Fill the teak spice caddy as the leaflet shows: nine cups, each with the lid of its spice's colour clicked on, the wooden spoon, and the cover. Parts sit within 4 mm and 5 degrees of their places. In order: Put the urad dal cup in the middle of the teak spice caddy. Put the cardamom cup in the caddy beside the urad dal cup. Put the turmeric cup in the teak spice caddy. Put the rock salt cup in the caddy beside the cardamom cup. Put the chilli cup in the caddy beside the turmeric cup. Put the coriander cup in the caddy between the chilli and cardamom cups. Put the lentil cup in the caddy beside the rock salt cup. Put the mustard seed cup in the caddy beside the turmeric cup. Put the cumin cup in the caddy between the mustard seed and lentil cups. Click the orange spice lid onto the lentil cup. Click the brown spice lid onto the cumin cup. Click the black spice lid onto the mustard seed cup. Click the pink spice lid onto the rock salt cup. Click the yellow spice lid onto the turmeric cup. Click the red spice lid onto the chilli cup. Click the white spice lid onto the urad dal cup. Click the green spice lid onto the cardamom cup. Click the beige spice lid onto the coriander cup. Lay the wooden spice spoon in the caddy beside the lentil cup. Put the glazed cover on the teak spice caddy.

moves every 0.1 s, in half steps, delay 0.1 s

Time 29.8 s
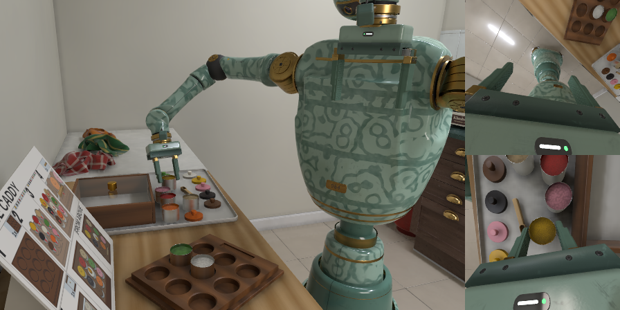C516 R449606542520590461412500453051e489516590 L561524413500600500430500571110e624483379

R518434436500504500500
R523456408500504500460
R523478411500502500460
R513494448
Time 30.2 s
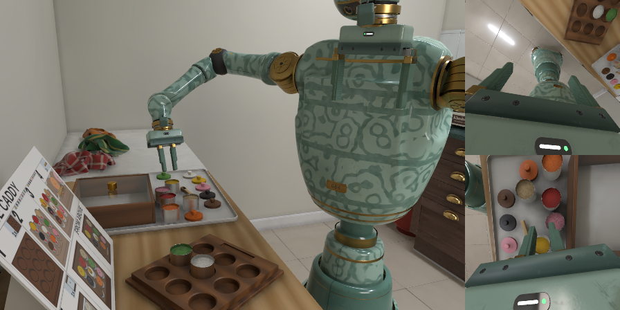C516 R452594528519590461411500455009e491511591 L561524413500600500430500571110e624483379

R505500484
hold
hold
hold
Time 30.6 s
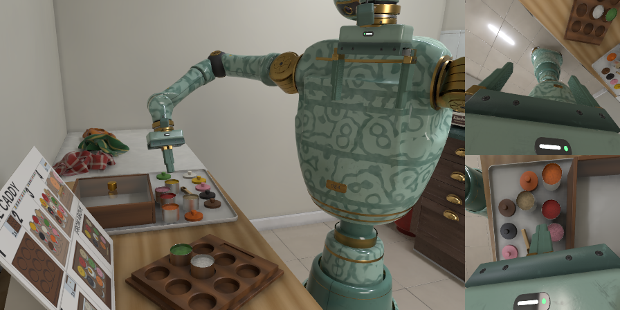C516 R454594524519590461411500455000e489513590 L561524413500600500430500571110e624483379

R499500512500506500540
R498500526500510500540
R497500540500516500540
R496502548500522500525
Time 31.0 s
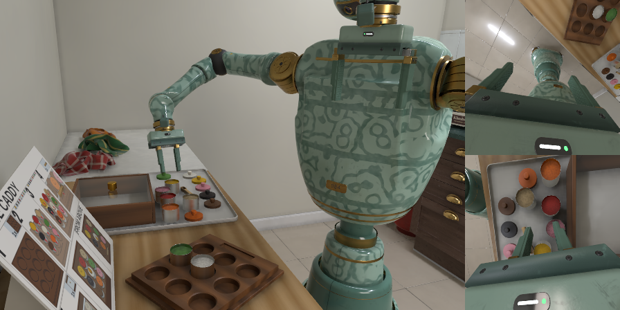C516 R453595528517590460408500461055e491510592 L561524413500600500430500571110e624483379

R494514553500526500500
R494528553500526500500
R496536543500524500500
R496536531500520500500
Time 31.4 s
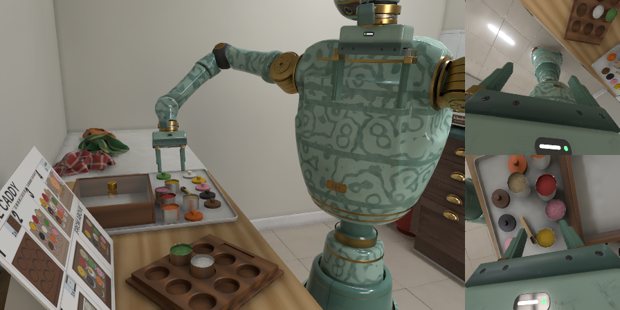C516 R452599538510590458403500477065e494506593 L561524413500600500430500571110e624483379

R498530522500514500500
R499524514500508500500
R501514506
R501504502
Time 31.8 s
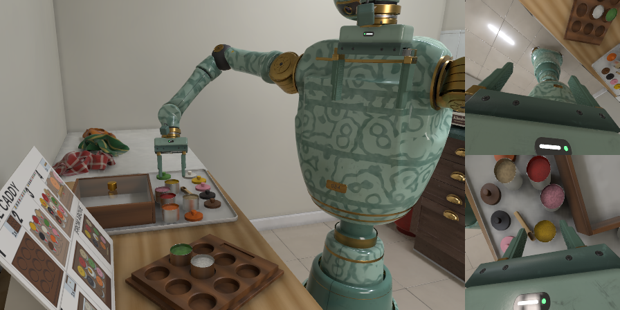C516 R451605542506590457401500486065e494507594 L561524413500600500430500571110e624483379

hold
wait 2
R497512504
R497524506500502500500
R498532505
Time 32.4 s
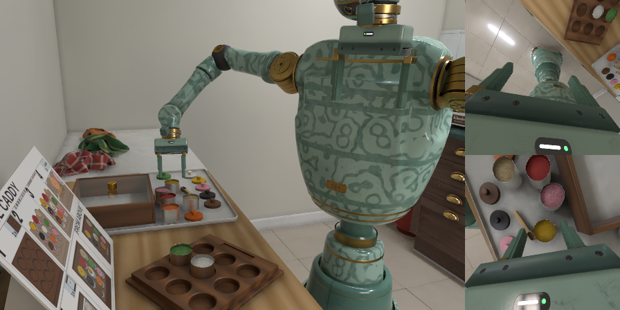C516 R451606542506590457401500486065e493509593 L561524413500600500430500571110e624483379

R500532504
R501530502
R501522502
R502514499
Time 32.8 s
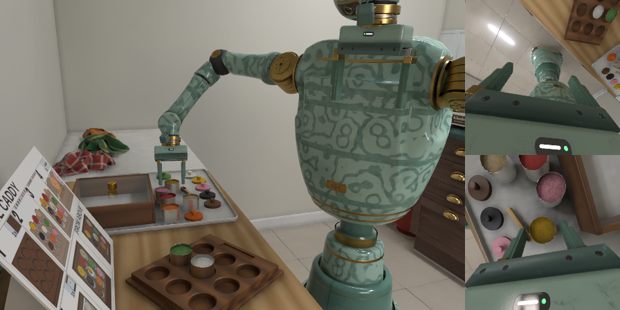C516 R451613543506590457401500486065e491513592 L561524413500600500430500571110e624483379

R500506500
hold
hold
R502498499500500500460
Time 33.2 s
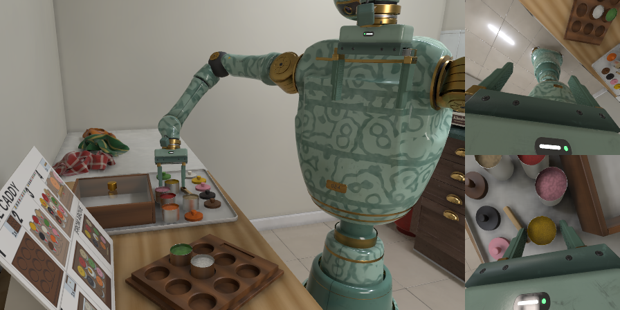C516 R451614543506590457401500486065e491513592 L561524413500600500430500571110e624483379

R502498499500500500460
R500500500500500500460
R500500500500500500490
R500496500500500500490
R500480500500500500490
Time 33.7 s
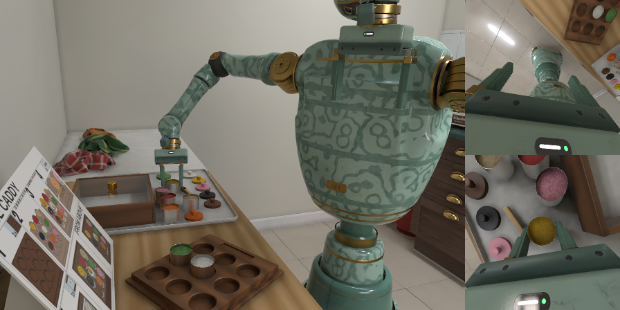C516 R451614543506590457401500487049e491513592 L561524413500600500430500571110e624483379

R500458500
R502434492
R507424478500502500500
R515436447
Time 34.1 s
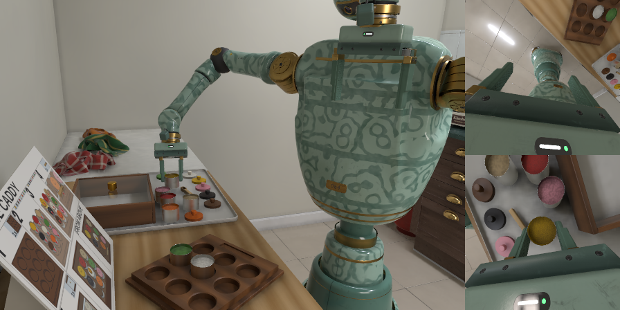C516 R451607542506590457401500487049e493508593 L561524413500600500430500571110e624483379

R521458416500504500500
R523478395
R525490389498504501500
R527496390498504501500
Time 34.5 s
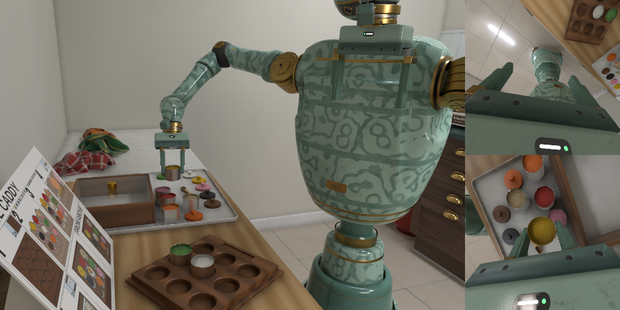C516 R454597527505590458401500489049e493505592 L561524413500600500430500571110e624483379

R527496390498504501500
R527498390498504501500
R527498390498506501500
R526498391
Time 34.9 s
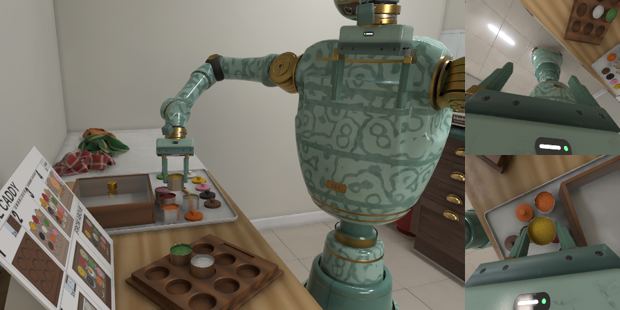C516 R461597501504590457400500491049e485523585 L561524413500600500430500571110e624483379

R526496391500504500500e470588435
R527498390500504500500e469576426
R527498390498504501500
R527498390499504503500
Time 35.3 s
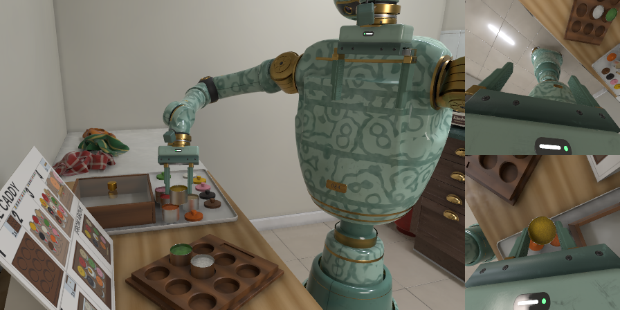C516 R466597481503590457400501494049e480537575 L561524413500600500430500571110e624483379

R527496390499504503500
R527498390500504500500
R528498392500504500500
R528498392498504501500
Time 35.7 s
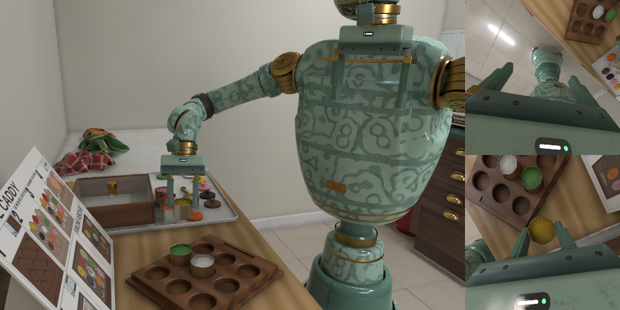C516 R471597458502590457400500497049e476548554 L561524413500600500430500571110e624483379

R528498392498504501500
R528498392498504501500
R528498392498504501500
R528498392498504501500
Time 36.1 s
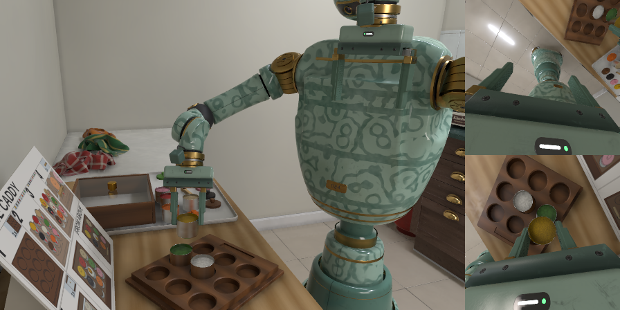C516 R478597433500590457400500500049e477553525 L561524413500600500430500571110e624483379

R528500395500504500500
R524502405e524488405
R520506423498502501500e523486424
R514510445498502501500
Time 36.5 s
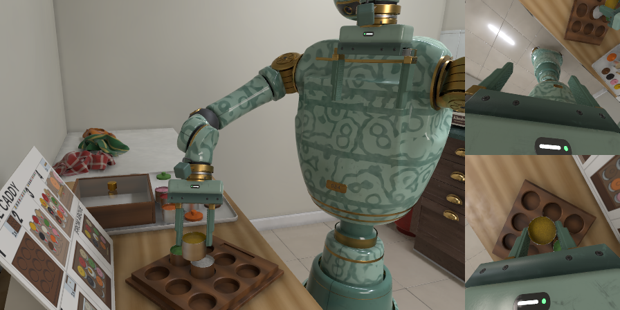C516 R483597411499590457400500503049e482552505 L561524413500600500430500571110e624483379

R508512464498502501500
R504508482
hold
hold
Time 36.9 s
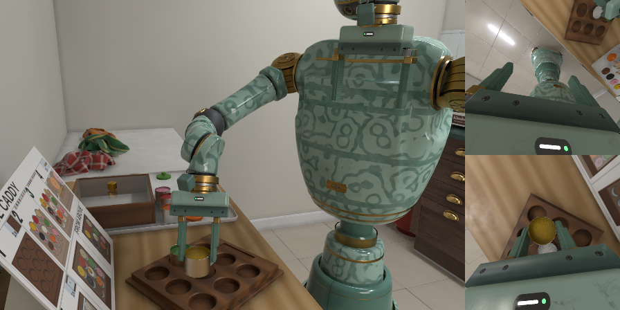C516 R485599405498590457400500504049e485552501 L561524413500600500430500571110e624483379

hold
hold
R505502488
R509506475e511492474
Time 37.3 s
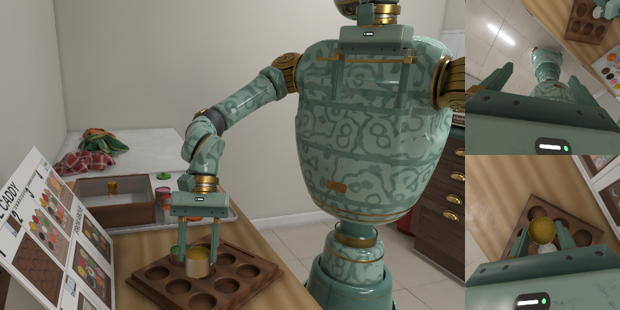C516 R485599405498590456400500504049e485552501 L561524413500600500430500571110e624483379

R513510461e515486460
R514516458e522490456
R511526469
R506532486
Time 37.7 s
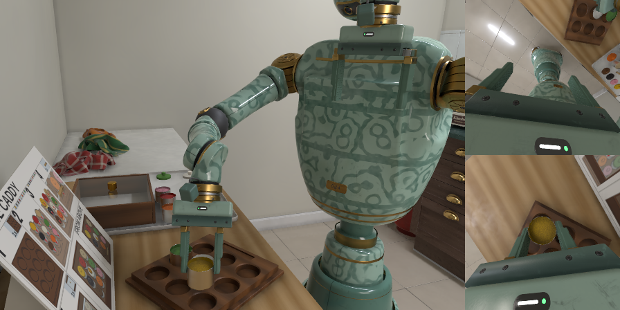C516 R487602397499590457400500504049e488550493 L561524413500600500430500571110e624483379

R503534496
R500530500
R500524500
R501518502
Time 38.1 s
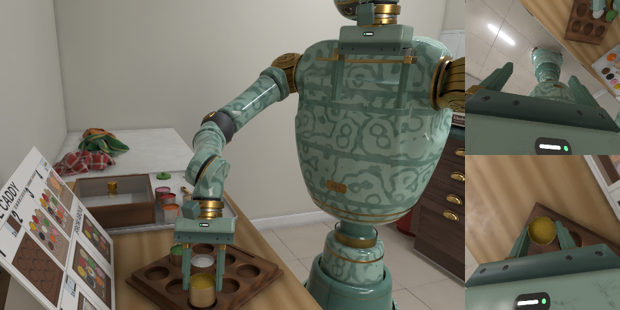C516 R488609395499590456400500504049e492552491 L561524413500600500430500571110e624483379

R503514501
R501510502
hold
hold
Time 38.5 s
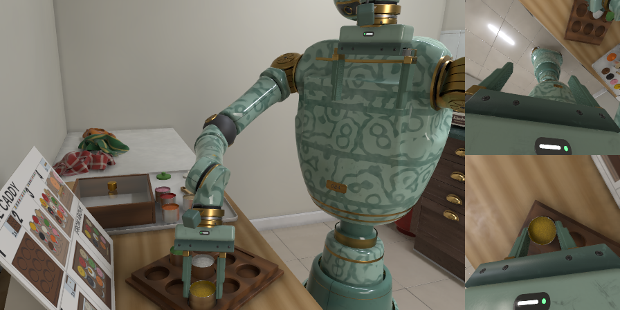C516 R488612395498590456400500504049e493554491 L561524413500600500430500571110e624483379

R500500500500500500510
R500500500500500500509
R500496500
R501478502
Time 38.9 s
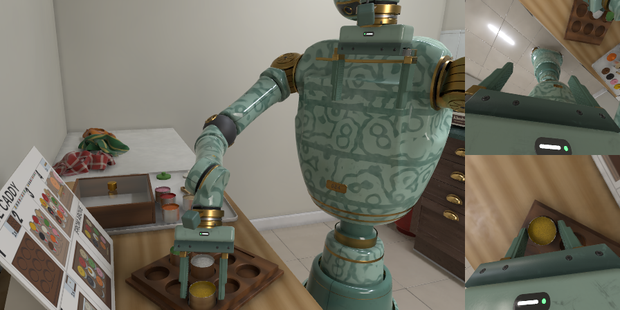C516 R488613395499590456400500504059e493554491 L561524413500600500430500571110e624483379

R499456503500502500500
R495438512503510501500
R490432528504518500500
R479446559508528498500e453462539
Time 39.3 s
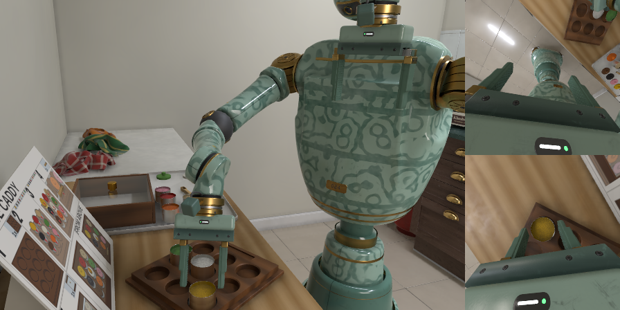C516 R488605396497590457400500506058e490551492 L561524413500600500430500571110e624483379

R468468585510534497500
R463484601510538497500e449474570
R463496606510540497500e455476572
R464500607512540496500
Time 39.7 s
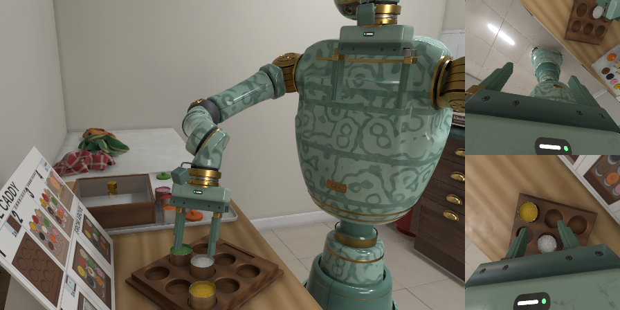C516 R481596414488593464405500532058e478543507 L561524413500600500430500571110e624483379

R465502605511538494500
R466502606511538494500
R466504606511540494500
R464502607510540493500
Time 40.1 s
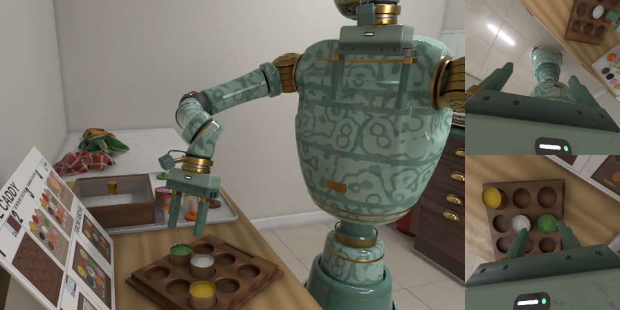C516 R474597436483595475418500557058e472541523 L561524413500600500430500571110e624483379

R466502606510538493500
R466502606509538491500
R468502606509540491500
R468502606507540492500
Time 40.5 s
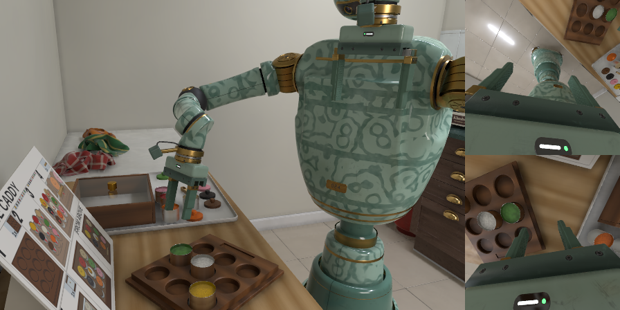C516 R467597457482597485436501577058e471539539 L561524413500600500430500571110e624483379

R468502606507538492500
R468502606506538490500
R468500606506538490500
R469500603506538490500
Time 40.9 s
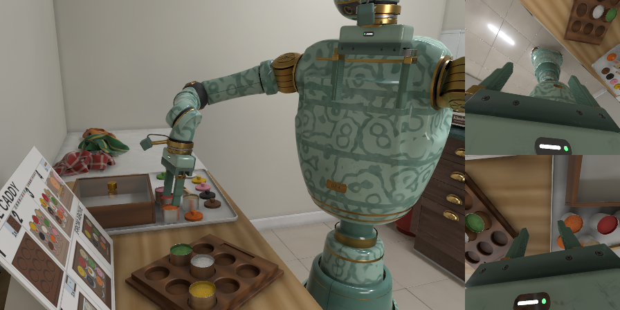C516 R461597476485599492457501590058e472537552 L561524413500600500430500571110e624483379

R469500603504538491500
R471500602503538489500
R471500602502540490500
R471502602502540490500
